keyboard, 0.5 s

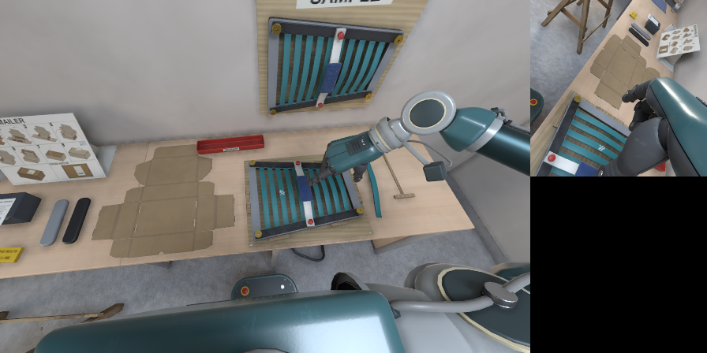R 170 436 236, -1 100 0, -99 -1 -10, 72, tips 15 -12 123, 15 105 124, 6 44 74, -10 40 67, -21 39 59. Base. Head -6 60. Camera 821, 0 87 50, 100 0 0

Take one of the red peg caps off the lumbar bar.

> f28
